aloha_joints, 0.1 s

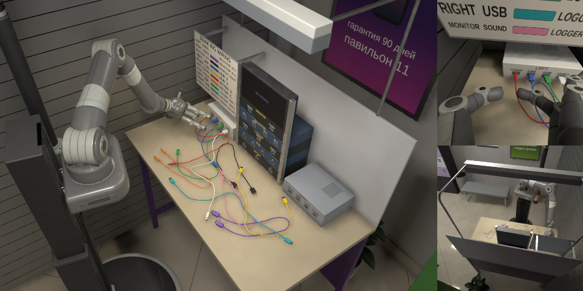R joints -68 68 -12 92 71 -41 87, 576 525 100, 81 21 -55, 25 -97 0, 23, tips 0 -25 158, 30 116 165, 0 22 160, -30 125 157. Torso joints 951. Camera 146 -994 1338, 25 68 -69, 94 -35 0
[-1.181, 1.181, -0.217, 1.608, 1.237, -0.717, 1.511, 0.15, 0.000, -0.025, 0.158, 0.030, 0.116, 0.165, 0.000, 0.022, 0.160, -0.030, 0.125, 0.157, 0.951]

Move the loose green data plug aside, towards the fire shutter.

[-1.119, 1.076, -0.176, 1.756, 1.036, -0.603, 1.506, 0.16, 0.000, -0.025, 0.158, 0.030, 0.121, 0.160, 0.000, 0.022, 0.160, -0.030, 0.125, 0.157, 0.951]
